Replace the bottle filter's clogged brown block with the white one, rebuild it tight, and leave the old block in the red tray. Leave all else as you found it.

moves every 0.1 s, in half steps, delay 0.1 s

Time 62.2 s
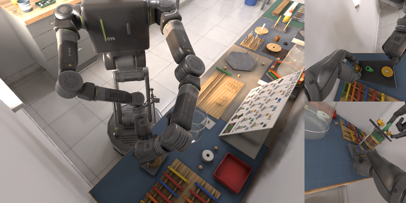C553 R489721358507598481529480407000t532578595i529610621m506540564r490537559l478537554e411640379 L490681320500600499600500496023t515473624i524435625m507434625r490460566l479461560e534631390

L499498502500488500500t500495498i499502499m500501499l500500499
L499498502501456498500t501489497i499505498m499504498r500500497l500500498
L499498502500424500500t501483496i499507498m499506498l501500497e585520540
L499498502499410502500t502485496i499507498r500500497
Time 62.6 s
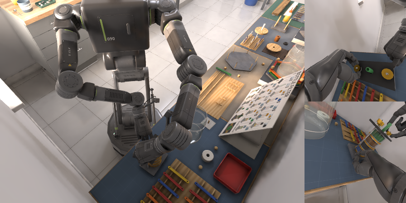C553 R489721358507598481529480407000t532578595i529610621m506540564r490537559l478537554e411640379 L490682320501600500599499516020t514471624i524436625m506437624r490460564l479461558e542634394

Ri500494501 L497498503499406502500t503485496i499508498m500505499r500500497l501499497
L495498503499406502500i498510497m500506498r500500497
L496498501499408502500r500500497l500500498
Ri500493502 L496498501499412502500t504485496r500500497l500500498e510508509
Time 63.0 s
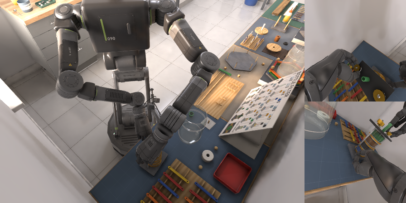C553 R490721358507598481529480407000t532578595i529610621m506540564r490537559l478537554e411640379 L490681320500600500570500571018t514470624i524437625m506438624r490460561l479460555e554634400

L496498501500408500500
L496498501500400500500r500499497l500499498
L496498501500392500500
Ri500493503 L496498499500384500500
